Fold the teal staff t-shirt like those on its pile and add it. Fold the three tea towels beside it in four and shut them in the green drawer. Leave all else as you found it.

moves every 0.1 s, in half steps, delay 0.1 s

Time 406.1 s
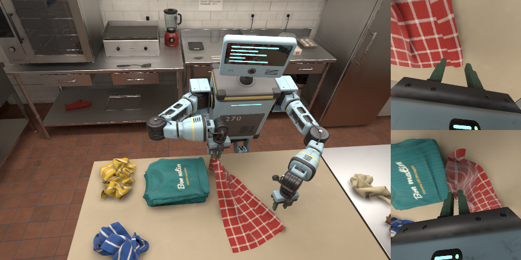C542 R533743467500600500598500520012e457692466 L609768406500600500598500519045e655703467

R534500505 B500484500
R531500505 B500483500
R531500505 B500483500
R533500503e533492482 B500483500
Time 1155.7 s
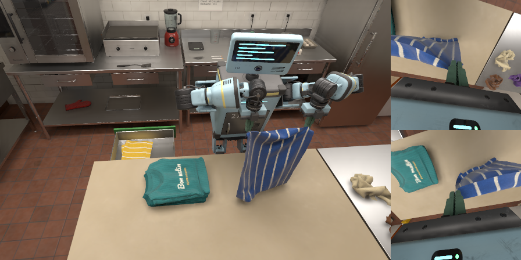C542 R564682457500600500599500511002e492650472 L637682464499600501599501511002e697648508

R497434509e513456529 L500436508e479472505
R499430510e512454534 L499430510
R497434511e515466525 L500434511
R497434511e517472519 L499434513
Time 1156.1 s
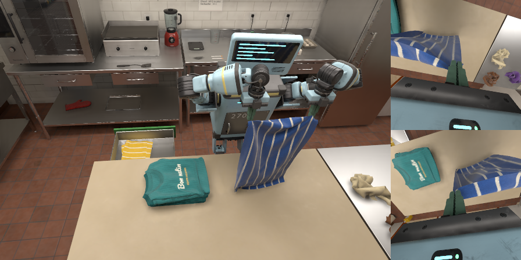C542 R563667459500600500599500511002e495639479 L637667466499600501599501511002e693643510

R499434513e517474519 L499434513e474460519
R498436514e518472522 L499436513e467448535
R498448514e515470528 L499448513e470452538
R497464511e509472528 L499462513e477466530
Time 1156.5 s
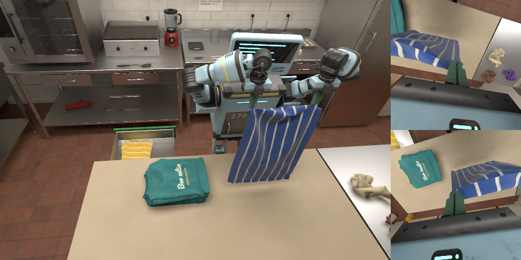C542 R563652462500600500599500511002e499633483 L637652469499600501599501510002e687634514

R499480504e505482518 L500480506499500499500e486480517
R500496500
hold
hold
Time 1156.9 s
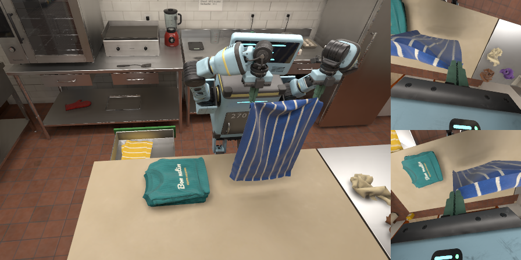C542 R563647464500600500599500511002e501629487 L637647471500600500599500510002e684629519

hold
hold
hold
hold
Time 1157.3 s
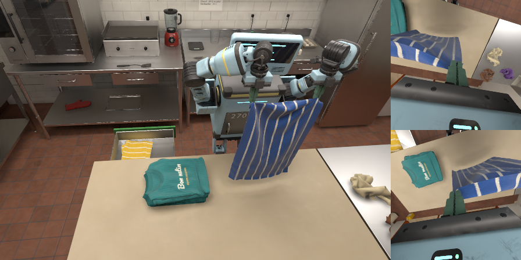C542 R563647464500600500599500511002e500629487 L637647470500600500599500510002e684629519

hold
hold
hold
hold
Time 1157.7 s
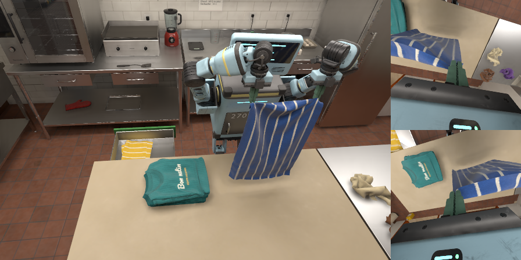C542 R563647464500600500599500511002e500629487 L637647470500600501599500510002e684629519

hold
hold
hold
hold
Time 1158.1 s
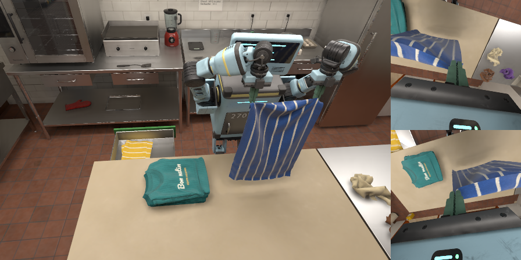C542 R563647464500600500599500511002e500629487 L637647470500600501599500510002e684629519

hold
hold
hold
hold
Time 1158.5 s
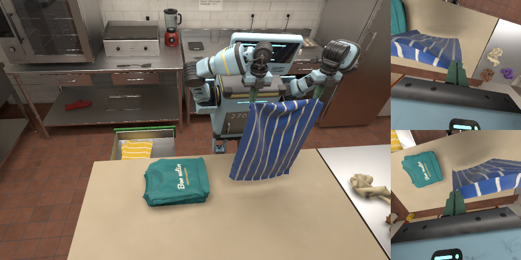C542 R563647464500600500599500511002e500629487 L637647470500600501599500510002e684629519

hold
hold
hold
hold
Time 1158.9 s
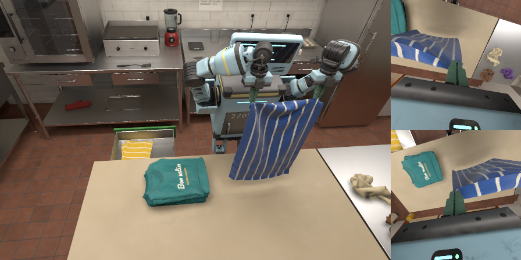C542 R563647464500600500599500511002e500629487 L637647470500600501599500510002e684629519

hold
hold
hold
hold
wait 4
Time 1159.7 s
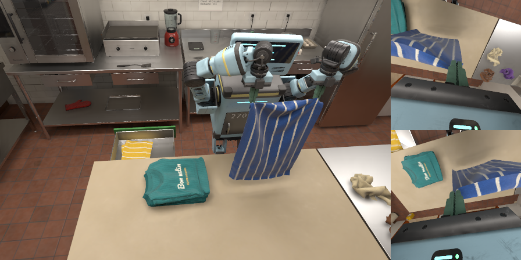C542 R563647464500600500599500511002e500629487 L637647470500600501599500510002e684629519

hold
hold
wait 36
R500502503 L499502504
R499504507 L499506510
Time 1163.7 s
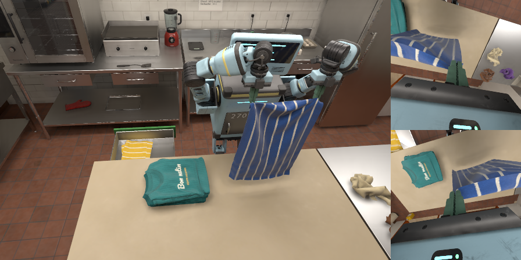C542 R563647464500600500599500511002e500629487 L637647470500600501599500510002e684629519

R498508514 L499508513
R498510517 L498510517
R498510517 L498510520
R496510518 L499510518
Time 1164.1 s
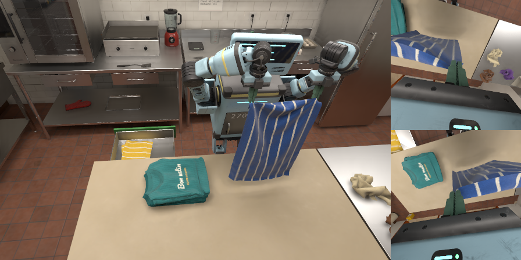C542 R562649466500600500599500511002e499630488 L637649473500600500599500510002e686630520

R496512518 L499510518
R498512517 L499512518
R499510518 L499512518
R499510518 L499510518
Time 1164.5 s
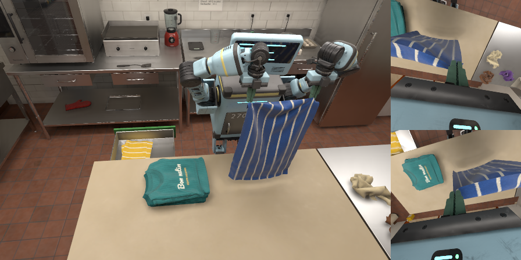C542 R562651470500600500599500511002e496630488 L636651477500600500599500510002e689631522

R498510517 L498510517
R498512517 L498510517
R498512517 L499510518e511508500
R498510517 L499510518e513512498
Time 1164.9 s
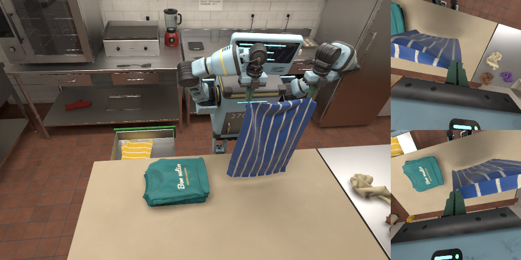C542 R561654474500600500599500511002e494630489 L636654481500600501599500510002e691632524

R498510517 L499512518e510508501
R496512518 L499512518501498499500e510506504
R498510520500502500500 L498510520e510506504
R498512517 L496512518500500500500e511510500
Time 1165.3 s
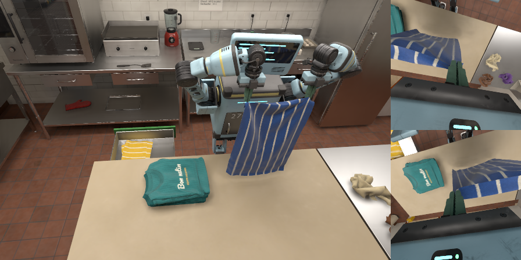C542 R561656478500600500599500511002e491630490 L636656485500600501599500511002e693634524

R498512517 L498512517e510512498
R498510517 L499510518e510510498
R498510517 L499510518
R499508518 L499508518
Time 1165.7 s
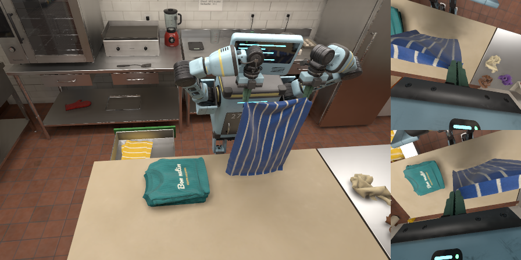C542 R560659482500600500599500510002e490631490 L635659489500600501599500511002e696636524

R498510514e496510490 L499510513
R499506510e500512486 L499506510e504508496
hold
R500502500 L501502499
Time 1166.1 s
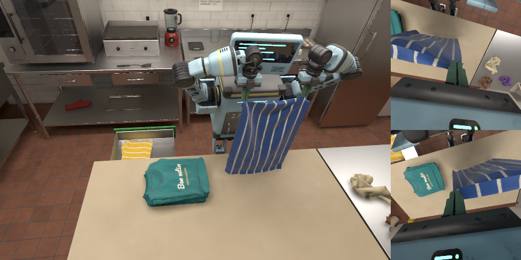C542 R560661485500600500599500510002e489632489 L635661493500600501599500511002e697638524

R501506493 L501506493
R501516484 L502516483e504514482
R502526472 L502526469
R503532462 L505532457
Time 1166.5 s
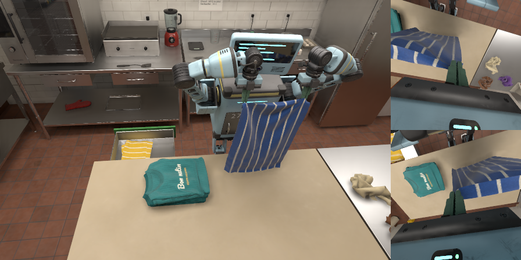C542 R560663484500600500599500510002e489633488 L635663491500600501599500511002e698639522

R505534460 L506534456
R505534460 L505534460
R505536460 L505536460
R505536460 L505536460e498510484
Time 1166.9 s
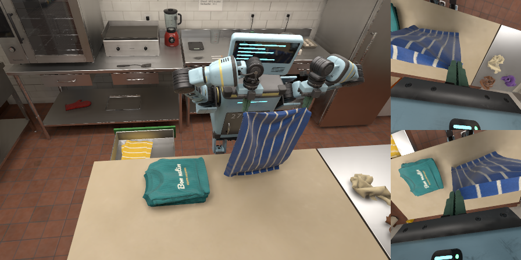C542 R561670475499600500599500510002e489637484 L636670482500600501599500511002e698643517

R505536457e501510490 L505536457e498504493
R505534457e501508493 L506534459e498506490
R505534460e501514487 L505534460
R505534460e507518481 L505534460
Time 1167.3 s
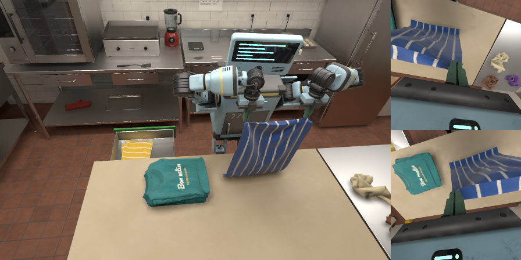C542 R562678466500600500600500510002e489640480 L637678473500600501599500511002e698645514

R505534457e504520482 L505536460
R505534457500498500500e507520481 L505534460
R506536459e508518483 L505534460
R506536459499500499500 L505534460
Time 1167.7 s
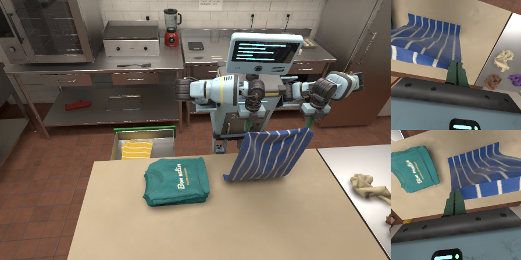C542 R563686457500600500599500510002e491644476 L638686464500600501599500511002e697649509

R505536460 L505536460497500500500
R503536459 L505538460
R505534457497500500500 L505536460497500500500
R506536459 L506534459
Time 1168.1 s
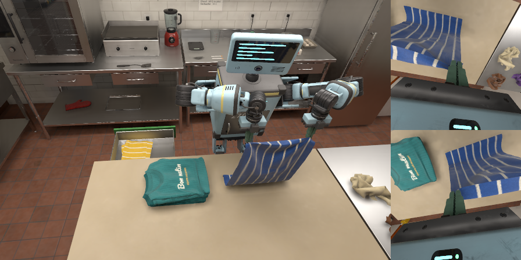C542 R564694448500600500599500510002e493649472 L639694455500600500599500511002e696652505

R506536459 L505536460
R506536459499500499500 L503536459497500500500
R505536460 L505536460
R503536459497500500500 L505536460e488508483
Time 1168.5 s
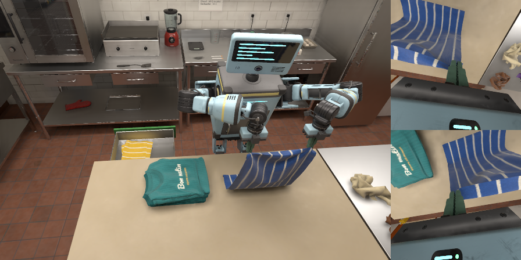C542 R565702438500600499599500510002e495654469 L640702446500600499599500511002e695656500

R505534460 L505536460499500499500e487510482
R505536460 L505534460497500500500
R506536459497500500500 L505536460497500500500
R506540459 L505538460e489528476
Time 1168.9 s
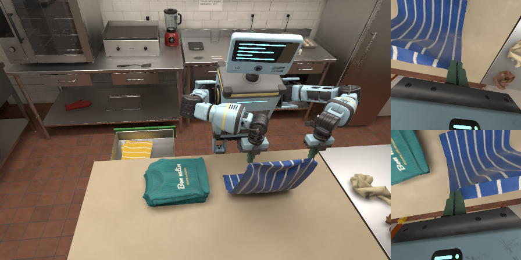C542 R566710429500600498599500510002e498658465 L641710437500600498599500511002e692660496

R506536459499500499500 L505536460497500500500
R505536460497500497500 L505536460
R505534460 L505536460
R503534462 L505536463499500499500
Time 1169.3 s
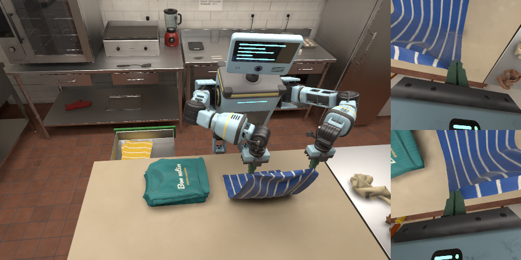C542 R567718420501600496599500510002e502664462 L642718428500600496599500511002e690665491

R503530467 L503528470
R502522477497500500500 L502520477497500500500
R501510490 L501510487
hold
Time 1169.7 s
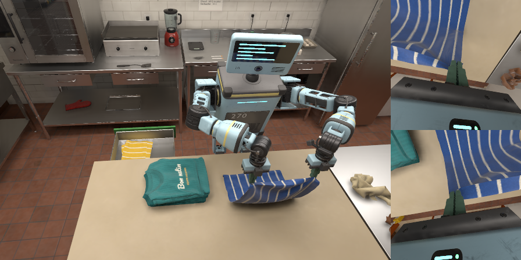C542 R567725413501600495599500510002e505669460 L643725421501600496599500511002e687669487

hold
hold
R501500499
hold
